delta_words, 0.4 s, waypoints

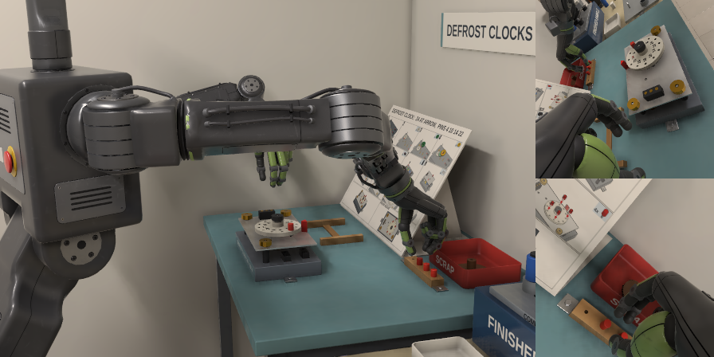R 287 458 1248, 1 100 1, 95 -1 30, 20, tips 15 29 124, 23 64 125, 7 64 125, -10 40 66, -21 39 60. L -8 383 1551, 1 100 1, -49 0 87, 47, tips 15 -16 124, 23 -78 126, 6 -78 125, -10 -41 66, -22 -39 60. Base. Camera 514, -1 24 97, 100 3 0

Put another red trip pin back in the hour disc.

R down 20 away 10t500500500i500501500m500500500r500500500l500500500 L right 0 tipaway 0 open 1t500500500i500500500m500500500r500500500l500500500 B500500500
